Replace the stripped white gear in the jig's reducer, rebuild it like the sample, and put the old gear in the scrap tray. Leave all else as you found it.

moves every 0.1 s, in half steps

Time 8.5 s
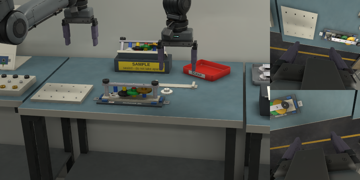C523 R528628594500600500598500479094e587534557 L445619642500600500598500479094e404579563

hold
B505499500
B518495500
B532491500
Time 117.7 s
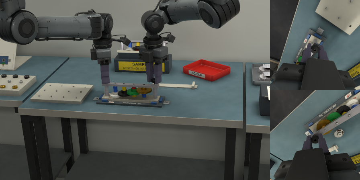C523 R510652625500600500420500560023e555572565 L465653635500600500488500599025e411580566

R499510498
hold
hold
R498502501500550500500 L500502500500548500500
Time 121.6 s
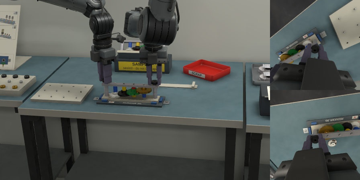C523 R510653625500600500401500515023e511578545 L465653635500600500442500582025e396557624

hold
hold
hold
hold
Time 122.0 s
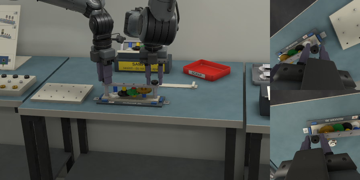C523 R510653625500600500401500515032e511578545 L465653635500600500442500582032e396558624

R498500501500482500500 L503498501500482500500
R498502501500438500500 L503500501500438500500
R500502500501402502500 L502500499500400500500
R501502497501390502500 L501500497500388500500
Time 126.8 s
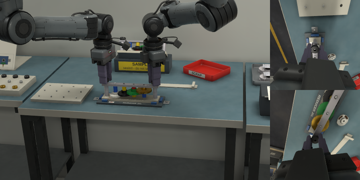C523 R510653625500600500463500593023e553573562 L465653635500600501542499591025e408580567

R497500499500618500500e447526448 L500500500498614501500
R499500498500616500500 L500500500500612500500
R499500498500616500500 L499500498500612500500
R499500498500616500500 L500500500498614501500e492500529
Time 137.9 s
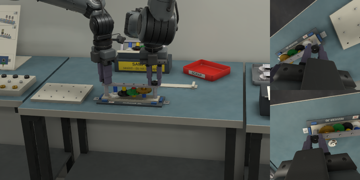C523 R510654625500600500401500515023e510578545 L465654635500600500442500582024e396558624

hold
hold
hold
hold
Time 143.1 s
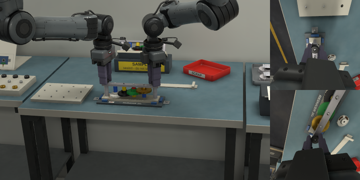C523 R510654626500600500471500596023e554573564 L465654635500600500550500586023e409580567

R497500499500616500500 L500500500500610500500
R499500498500616500500 L500500500500612500500
R499500498500614500500 L500500500500612500500e489498523
R499500498500616500500 L500500500498612501500
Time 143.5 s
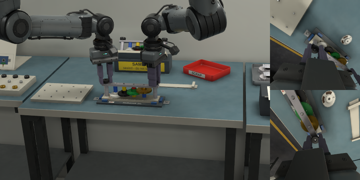C523 R510654626500600500554499584023e545577554 L465654635500600501598500518023e405580571

R498500497498616501500 L500500500498612501500
R498500497498614501500 L500500500498612501500
R498500497500616500500 L500498500500612500500e493496542
R498500497500616500500 L500498500500612500500
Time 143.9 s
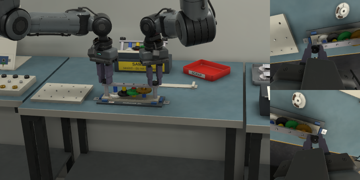C523 R510654626500600501599499514023e537579545 L465654635500600501578500437023e403579578

R498500497498616501500 L500498500498612501500
R498500497498616501500 L500498500498612501500
R498500497498616501500 L500498500500612500500
R496500498498614501500 L500498500500612500500
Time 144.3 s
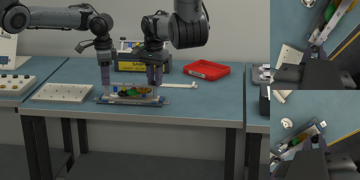C523 R510654626500600500575500434023e531580540 L465654635500600500503500400023e400577590

R496500498500614500500 L500498500500612500500
R495498496500616500500 L500498500500612500500
R496498498498616501500 L500498500500612500500
R495500499498616501500 L500498500498612501500
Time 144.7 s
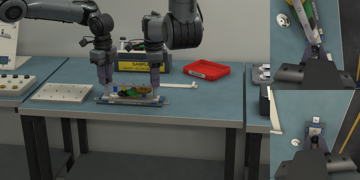C523 R511654626501600500499500400023e527580539 L465654635500600500426500432023e396571604

R495500499501616502500 L500498500500610500500
R495500499501616502500 L500498500500612500500
R495500499500600500500 L500498500500596500500
R495498499500556500500 L500498500498552501500
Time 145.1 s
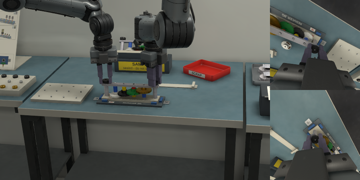C523 R510654625501600500433501426023e522580540 L465654635500600500400500498023e395565615

L499498498
R496498500499508503500 L499498498500504500500
hold
hold
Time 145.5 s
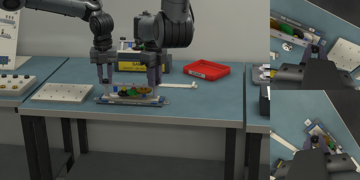C523 R510654625501600500431501428023e521580540 L465654635500600500400500501023e395564615

R498500501500500500500
hold
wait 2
R498500501500502500513 L500498500500502500513
hold
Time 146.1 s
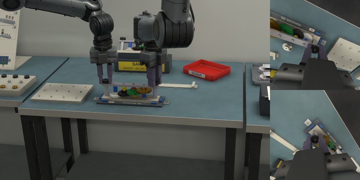C523 R510654625501600500432501427023e521580541 L465654635500600500400500501023e395564615

hold
hold
L498500501
R501500497
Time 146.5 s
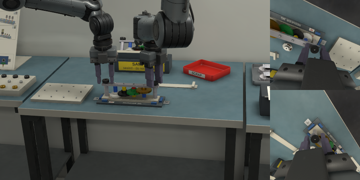C523 R510654626501600500431501427036e521580541 L465654635500600500400500502036e395564615

hold
hold
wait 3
R500500500501504502500
R501500502
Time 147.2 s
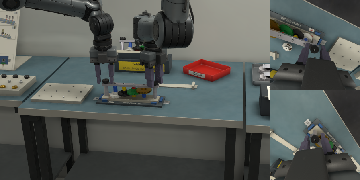C523 R510654625500600500430500428036e521580540 L465654635500600500400500502036e395564615

hold
R502500499500502500500
hold
R500500500 L500500500500500500514
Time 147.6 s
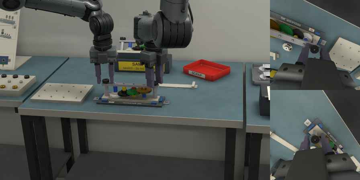C523 R511654625500600500429500429036e520580540 L465654635500600500400500502036e395564615

R498492501 L500490500
R498478501500500500497 L500476500500498500500
R498470504500488500500 L492456498500480500500
R494474509498470501500 L479438492500452500500e477488512
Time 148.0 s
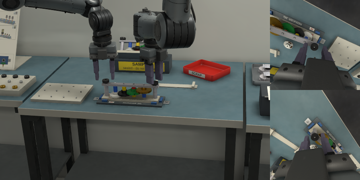C523 R510650626500600501432501427033e523580540 L465648635500600500400500495050e394564615

R486482520498446501500 L466440486500426500500e465478519
R481492530500422500500 L457458484498408501500e459480513
R479498534500406500500 L452478480498396501500e454472516
R478500537500396500500 L452490480500390500500e448456530
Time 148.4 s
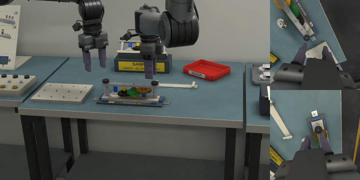C523 R507648631500600500480500402033e525580545 L456639631500600500424500435050e385559619

R477504542500392500500 L451496481500386500500e450446537
R476514541501392502500 L450500479497384499500e453446534
R476528538501392502500 L449502477497384499500e452468506
R476542538500392500500 L450500476498386501500e450492476
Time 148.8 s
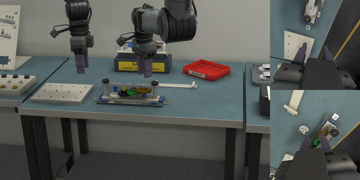C523 R501651640500600500559500419033e525579554 L445638627500600500501500400050e374549624

R476552538500392500500 L457500479500400500500e457502468
R477554540501394502500 L468500487500426500500
R481548535499406503500 L481500493500454500500
R487532524498432501500 L493500497500480500500
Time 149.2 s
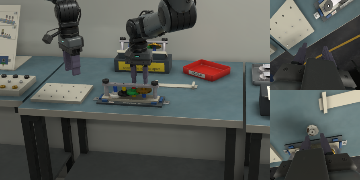C523 R496662648500600500599500485033e526575570 L438638623500600500556500417050e366550618

R492518514500458500500
R496508505
L500500500500500500500
R500500500500500500500 L500500500
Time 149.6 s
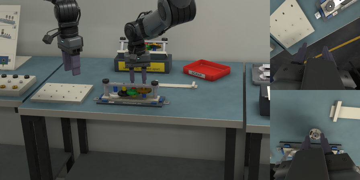C523 R495665650500600500600500504033e526573575 L437638623500600500558500418050e366550618

hold
hold
R501508502
R501518502
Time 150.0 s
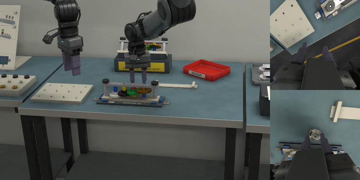C523 R495666651500600500600500505033e526573576 L438638623500600500558500418050e366550618

R501522502
R500520500
R500512500
hold
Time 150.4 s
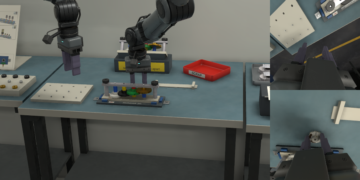C523 R496670651500600500600500505033e525572578 L438638623500600500558500418050e366550618

hold
R500500500500500500467
hold
hold
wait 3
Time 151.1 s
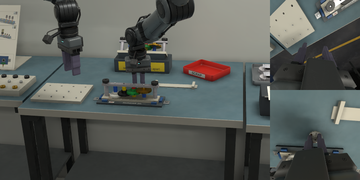C523 R496670651500600500600500505017e525572578 L438638623500600500558500418050e366550618

hold
hold
R502486499
R507470500500498500500
R527456502500492500500
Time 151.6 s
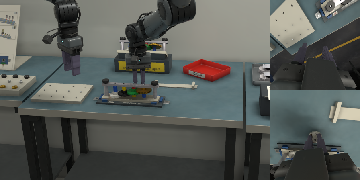C523 R497665651500600500600500506017e527573576 L437638623500600500558500418050e366550618

R551448504500486500500
R578462504500480500500
R596482507500474500500
R603496507500472500500
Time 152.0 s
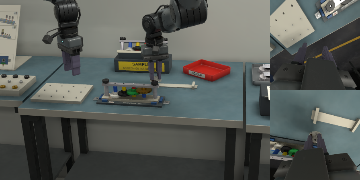C523 R515658652500600500597500523017e535574572 L438638623500600500558500418050e366550618

R603500507500472500500
R603500507500470500500
R604498509500470500500
R605500506499472498500
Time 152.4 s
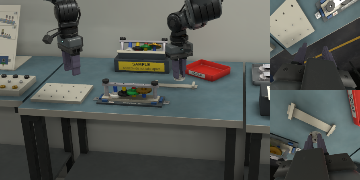C523 R538658654500600500590500544017e546572574 L438638623500600500558500418050e366550618

R602500506500472500500
R597500506500474500500
R590500506500476500500
R567500506500482500500
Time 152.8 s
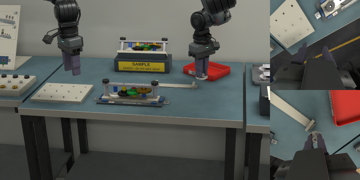C523 R558658655500600500580500560017e556566578 L438638623500600500558500418050e366550618

R542500503500488500500
R517500501
R504500500
hold
hold
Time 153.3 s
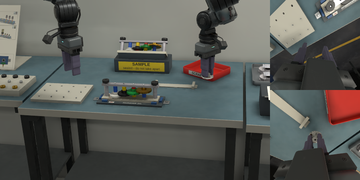C523 R562658655500600500577500563017e559564580 L437638623500600500558500418050e366550618

B504500500
B516500500
B531500500
B544500500
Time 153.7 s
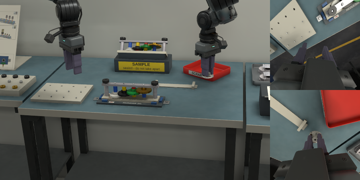C523 R563659661500600500578500563017e560564586 L439638629500600500558500418050e368550625

B551500499
B551500499
B544500500
B532500500
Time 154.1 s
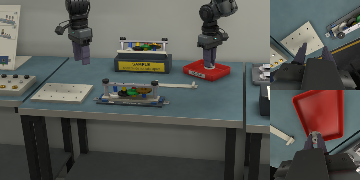C523 R568658683500600500578500563017e565564607 L444638652500600500557500418050e372550646

B516500500
hold
hold
hold
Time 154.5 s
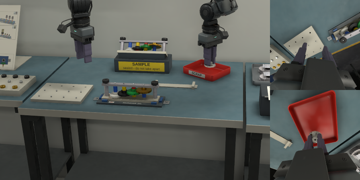C523 R569659686500600500578500563017e566564611 L444638655500600500557500418050e373550650

hold
hold
hold
R498510501
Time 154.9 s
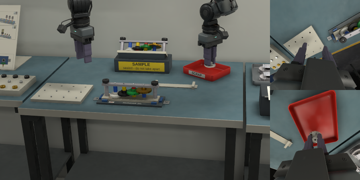C523 R569658686500600500578500563017e566564611 L444638655500600500557500418050e373550650

R499520503
R499534503
R499544503
R501538502
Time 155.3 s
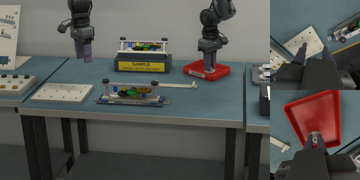C523 R569666687500600500578500563017e564563615 L445638655500600500557500418050e373550650

R500526500500500500517
R500512500
hold
hold
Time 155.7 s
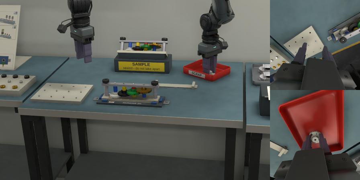C523 R569669687500600500578500563027e562562618 L445638655500600500557500418050e373550650

R500500500
hold
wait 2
R502486499502500499516
R500468500
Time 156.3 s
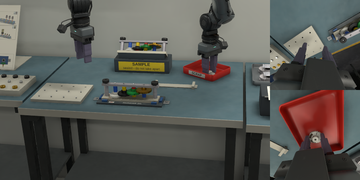C523 R569668687500600501578500563034e563562616 L444638655500600500557500418050e373550650

R499450494
R497432488498500501500
R491426463
R489428443
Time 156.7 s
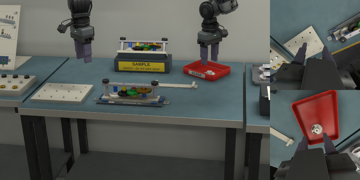C523 R568656685500600500578500563049e566566606 L445638655500600500557500418050e373550650

R489446443
R493464458
R491472466
R488472470500500500500e461520479
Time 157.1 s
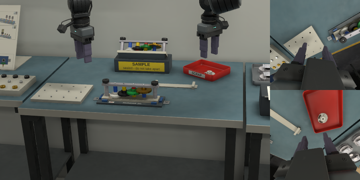C523 R566644673500600501578500563050e564571597 L445638655500600500557500418050e373550650

R491474470e415532479
R491480466e390532481
R491488463e403522484
R497494476e445510491
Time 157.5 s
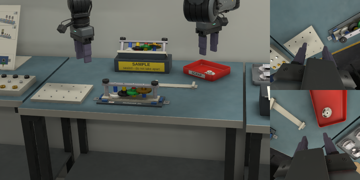C523 R564639666500600501578500563050e545577592 L444638655500600500557500418050e373550650

Re483502499
hold
hold
hold
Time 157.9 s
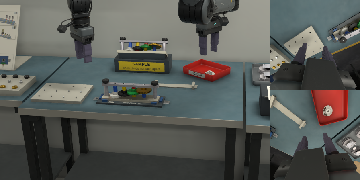C523 R564639665500600501578500563050e543578592 L445638655500600500557500418050e373550650

R500500500
hold
hold
hold
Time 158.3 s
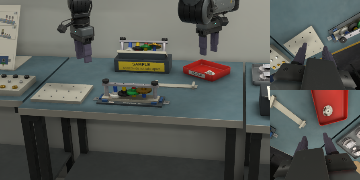C523 R564639665500600501578500563050e543578592 L444638655500600500557500418050e373550650

hold
hold
hold
hold
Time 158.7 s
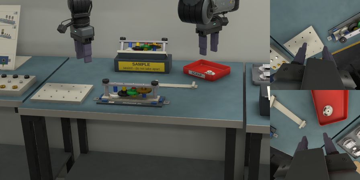C523 R564639665500600501578500563050e543578592 L444638655500600500557500418050e373550650

done
